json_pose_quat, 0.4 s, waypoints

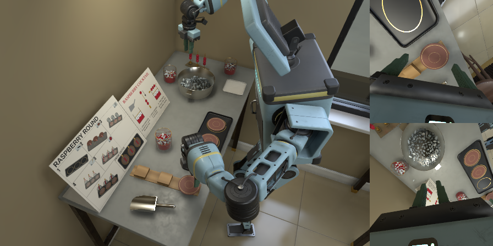R 420 -332 1187, 0 1 -100, -70 71 1, 24. L 376 256 955, 1 -1 -100, -42 91 -1, 110. Base. Camera 377 900 1970, 3 -68 -74, -100 -6 1
{"right": {"position": [0.420, -0.332, 1.187], "rotation": [0.004, -0.380, 0.925, 0.005], "gripper": 0.024}, "left": {"position": [0.376, 0.256, 0.955], "rotation": [0.002, -0.213, 0.977, -0.005], "gripper": 0.110}, "base": [0.000, 0.000, 0.000]}

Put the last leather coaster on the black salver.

{"right": {"position": [0.420, -0.332, 1.186], "rotation": [0.005, -0.381, 0.925, 0.004]}, "left": {"position": [0.383, 0.276, 0.959], "rotation": [0.003, -0.214, 0.977, -0.003]}}
